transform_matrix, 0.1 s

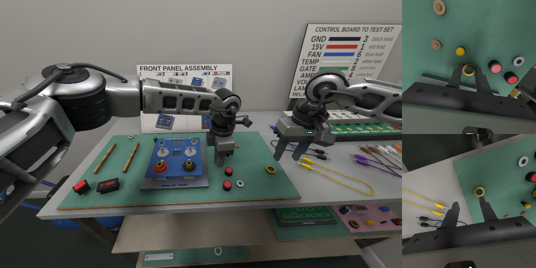R 398 -275 80, 0 0 -100, 4 100 0, 46. L 443 -79 26, 0 0 -100, -100 -8 0, 29. Base. Camera 127 -4 377, 80 -4 -60, -4 -100 0
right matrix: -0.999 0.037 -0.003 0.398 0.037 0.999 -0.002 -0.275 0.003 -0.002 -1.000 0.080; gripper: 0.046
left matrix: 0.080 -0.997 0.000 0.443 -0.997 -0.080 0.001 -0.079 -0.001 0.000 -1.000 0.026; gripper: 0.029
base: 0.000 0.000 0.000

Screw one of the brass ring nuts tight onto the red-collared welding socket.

left matrix: 0.080 -0.997 0.000 0.443 -0.997 -0.080 0.001 -0.079 -0.001 0.000 -1.000 0.037; gripper: 0.020
